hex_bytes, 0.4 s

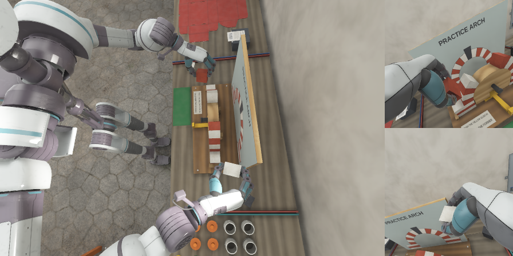R 65 611 39, 25 57 78, 96 -6 -26, 49, tips 21 22 153, 29 91 155, 5 91 155. L -37 730 508, 17 97 -18, -98 19 10, 50, tips 22 -22 153, 29 -91 154, 5 -94 155. Base. Camera 1024, -11 95 30, 99 11 0

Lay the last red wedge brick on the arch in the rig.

90D5F8B2E8C681E7D4B6B800800800800800800800800800BF65F587588E7B8609B2E800800800800800800800800800800800800
